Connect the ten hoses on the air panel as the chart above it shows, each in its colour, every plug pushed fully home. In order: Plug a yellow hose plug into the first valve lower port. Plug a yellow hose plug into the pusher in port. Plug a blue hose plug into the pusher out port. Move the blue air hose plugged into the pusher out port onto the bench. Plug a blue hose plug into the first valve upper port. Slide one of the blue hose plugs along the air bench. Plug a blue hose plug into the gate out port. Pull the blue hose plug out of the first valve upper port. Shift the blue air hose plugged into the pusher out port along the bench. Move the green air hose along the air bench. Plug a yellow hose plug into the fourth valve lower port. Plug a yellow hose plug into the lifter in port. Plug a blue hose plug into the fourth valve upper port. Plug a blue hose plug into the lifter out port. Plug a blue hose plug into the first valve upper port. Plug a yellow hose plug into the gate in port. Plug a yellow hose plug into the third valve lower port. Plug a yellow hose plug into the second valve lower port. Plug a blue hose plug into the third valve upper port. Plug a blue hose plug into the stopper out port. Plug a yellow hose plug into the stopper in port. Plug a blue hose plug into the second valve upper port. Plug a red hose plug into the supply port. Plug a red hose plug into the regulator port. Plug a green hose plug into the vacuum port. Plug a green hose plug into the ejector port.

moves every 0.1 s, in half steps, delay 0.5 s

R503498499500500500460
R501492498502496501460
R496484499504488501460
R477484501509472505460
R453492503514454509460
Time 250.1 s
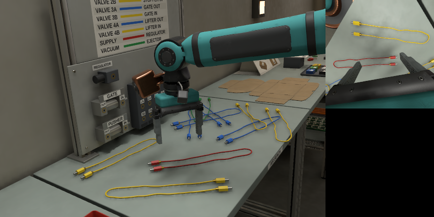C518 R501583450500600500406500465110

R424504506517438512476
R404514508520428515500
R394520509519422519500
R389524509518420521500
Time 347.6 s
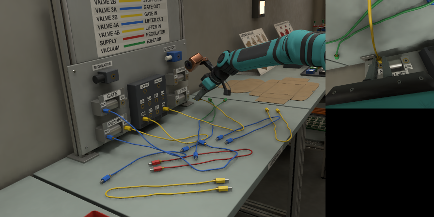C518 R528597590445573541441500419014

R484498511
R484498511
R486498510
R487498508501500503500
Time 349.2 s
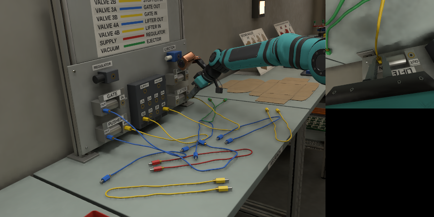C518 R521596597445573540441500419014

R518456483500492500500
R529428470500480500500
R530424441500462500500
R518440403499442497500
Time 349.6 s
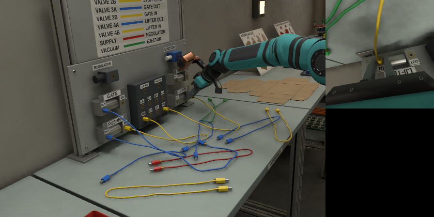C518 R520596597445573540441499419023

R501472370499428497500
R487496350499422497500
R482510340499422497500
R479516337499422497500
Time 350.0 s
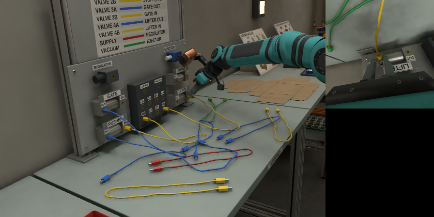C518 R523591595443573538444500417023

R479518337497422497500
R479518337497422497500
R481520337497422495500
R481518336499422496500
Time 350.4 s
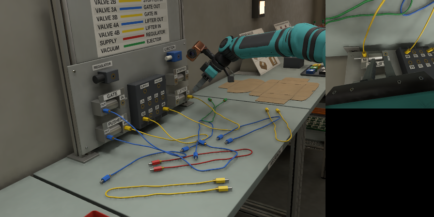C518 R524584577435574517476501403023

R483518336499422496500
R483518336499422496500
R482520338499424496500
R484520339499424497500
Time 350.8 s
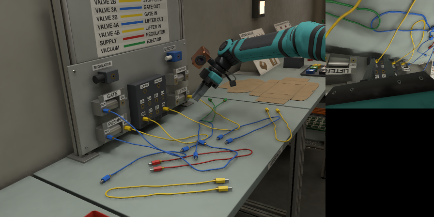C518 R521587551435575488520501402023

R484518339501422498500
R486518339501422498500
R486520346501424496500
R488522359501430496500
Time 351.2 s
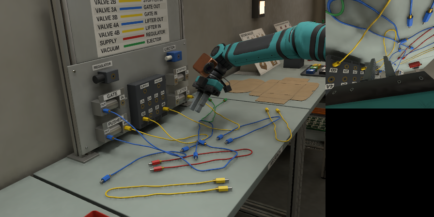C518 R518590524448577462559501420023

R493528390501440498500
R496532431501456498500
R500530468500474500500
hold
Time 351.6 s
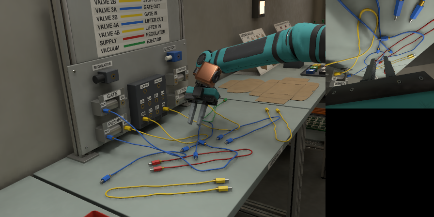C518 R515594498469578445588501452023

R503506497498496499500
hold
hold
R501498498
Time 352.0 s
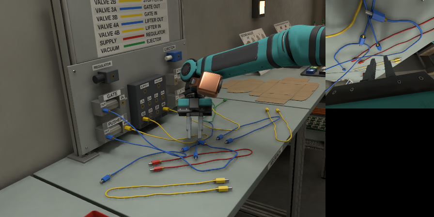C518 R513598478491579439599500486023

hold
hold
R503510492502500501500
R503522486
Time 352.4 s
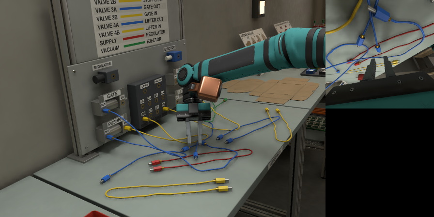C518 R513601477495578438600500491023

R502536482
R502544482502498501500
R502542488
R503534492
R503520503
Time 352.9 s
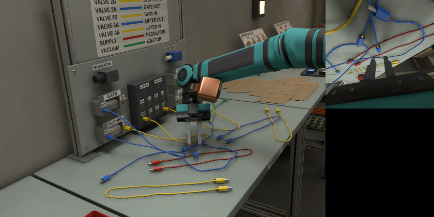C518 R513602476495578438600500491023

R505508510
R505500516
R505498516
R503496511
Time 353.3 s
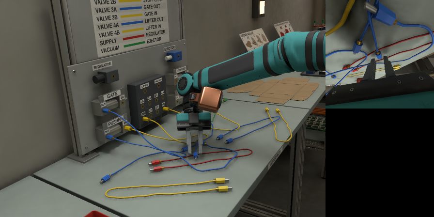C518 R513609474495579439600500492023

hold
hold
hold
hold
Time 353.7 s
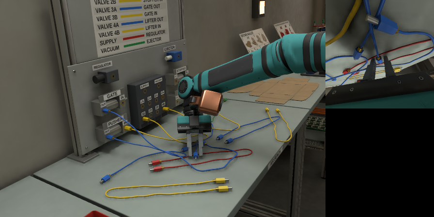C518 R514611476495579439600500492023

hold
hold
hold
hold
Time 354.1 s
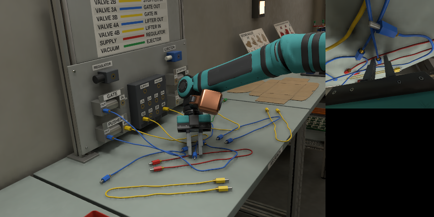C518 R514611477495579439600500492023

R504498499
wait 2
R502496501500504500500
R500496500500506500500
R500496500500510500500
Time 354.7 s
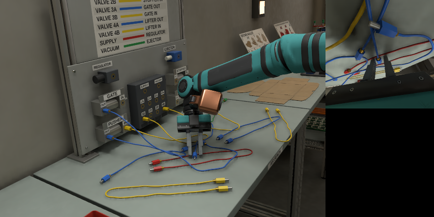C518 R514611477495579439600500492023

R500498500500510500500
R500498500
R500498500499504502477
hold
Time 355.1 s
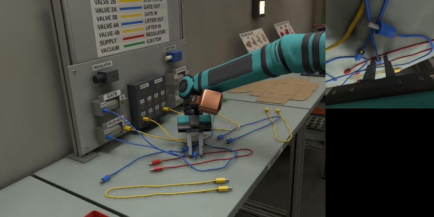C518 R514611477495579439600500491023

hold
hold
R502494501
R503482499
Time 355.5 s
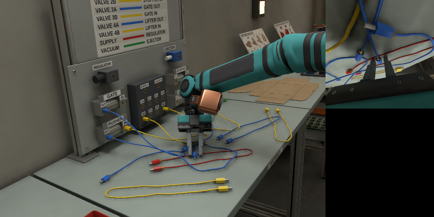C518 R513611477492579439599500486023

R502466501500504500500
R502434501500518500500
R500406506500536500500
R498394525500556500500
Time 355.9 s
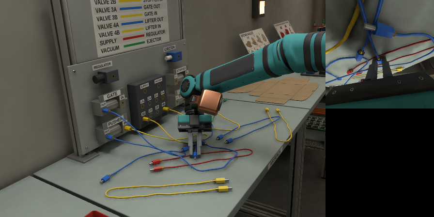C518 R513611477491579439599500486014

R494396551499570502500
R491412577499578502500
R489422595499580504500
R490434606499582504500
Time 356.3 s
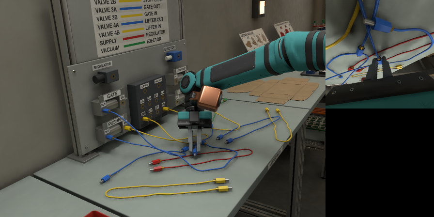C518 R513607477490579439599500483014

R490444613499582504500
R490458617501584503500
R490470617501582503500
R492484620501584503500
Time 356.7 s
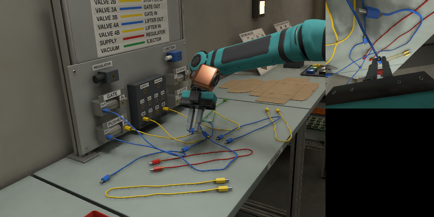C518 R512588486466579448583499445014

R491496621501582503500
R490510623503584503500
R490520623503582503500
R489524621504584501500
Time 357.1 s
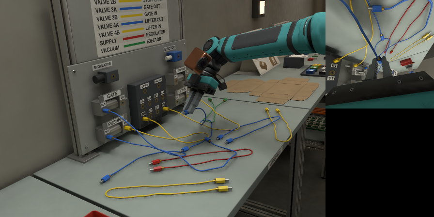C518 R510580502448578465555499416014

R484524617504582501500
R473518605504578501500
R466512588504570501500
R466506564504554501500
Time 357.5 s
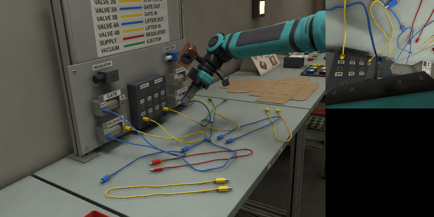C518 R508579525437577496505499400014

R470502540504538501500
R481498519
R492498506502510501500
hold
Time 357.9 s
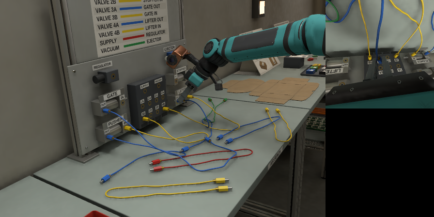C518 R505583542440577522464499407014

R501498498
hold
hold
hold
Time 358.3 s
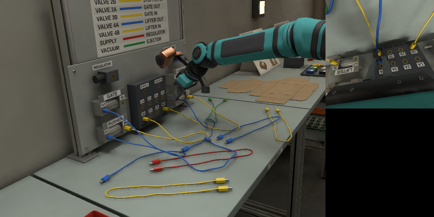C518 R500584551448577537441500419014

hold
R492496510
R482496521500502500500
R473496529
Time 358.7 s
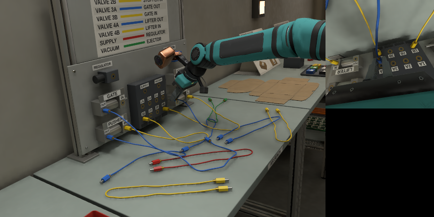C518 R500584551448576539440500420014

R474496527500504500500
R478494522
R480496516
R483496513502500501500
R484498511
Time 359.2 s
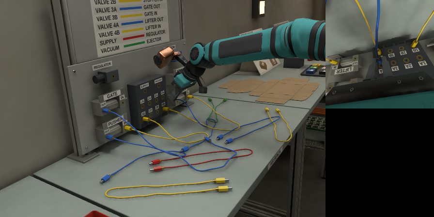C518 R498584552448576539440500420014

R485498512
R485498512
hold
hold
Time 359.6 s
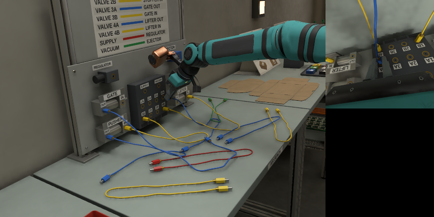C518 R494584557449577539439500421014

R497498503
R500498500
R502498501
hold
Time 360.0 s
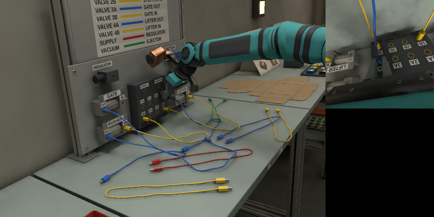C518 R492584558449577539439500421014

hold
R500498500500500500514
R500498500500500500509
hold
hold
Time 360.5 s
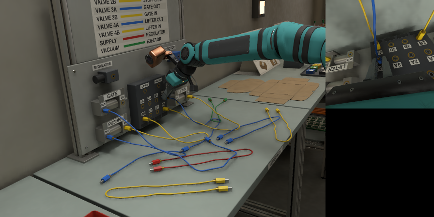C518 R492584558449577539439500421014

R506488496
R511478493
R520466477500492500500
R529458453500476500500
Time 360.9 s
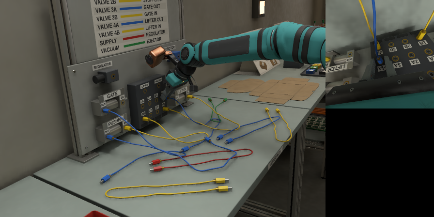C518 R491584558449577539439500421023

R531472420500454500500
R529498387500436500500
R527526363498424499500
R525540350498418499500
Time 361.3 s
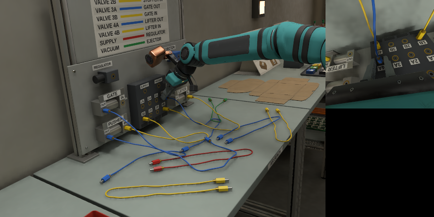C518 R492583558449577539439500421023

R526544346498416499500
R527546344499416497500
R527546344497416497500
R527546343497416497500
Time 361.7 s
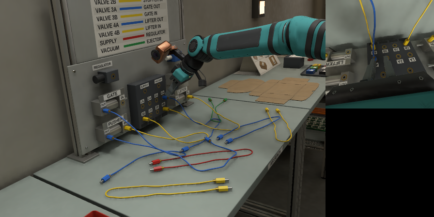C518 R496579547443577528456501410023

R527546351497418497500
R525548363499422497500
R520546395499436497500
R516546434497452497500
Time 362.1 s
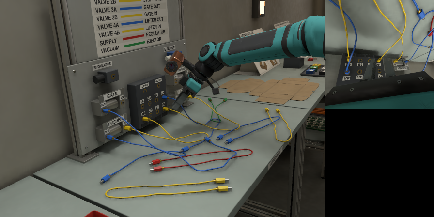C518 R500586523437577500502502400023

R508534469497470497500
R504522489
hold
hold
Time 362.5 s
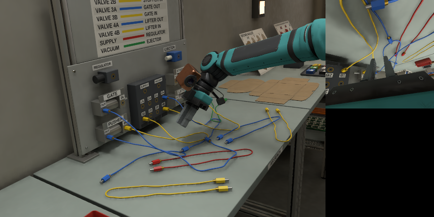C518 R504594498444578472546502411023

hold
hold
hold
hold
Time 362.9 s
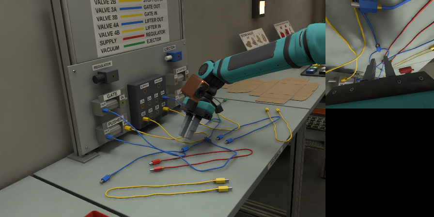C518 R506600490453579460564500423023

R509508503
R518520510
R525536515
R524544516502500501500
R518542510
R509534503
R499520496
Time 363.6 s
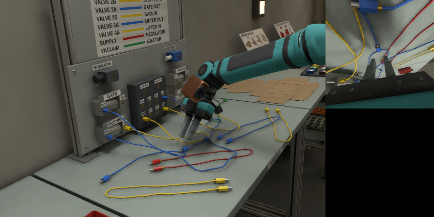C518 R506601490453579460565500424023

R489508488
R482502484
R478498478
R476496477
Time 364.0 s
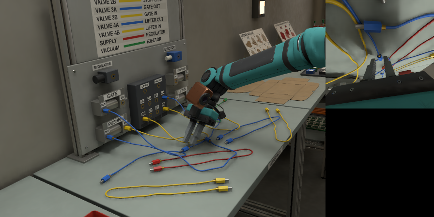C518 R510609493453579460565500424023

R475496475
R474496477
R474498477
R476498477
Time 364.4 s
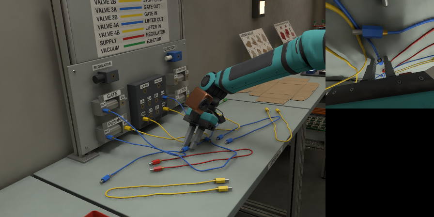C518 R508611491453579460565500424023

R481498481
R489496488
hold
R504496501
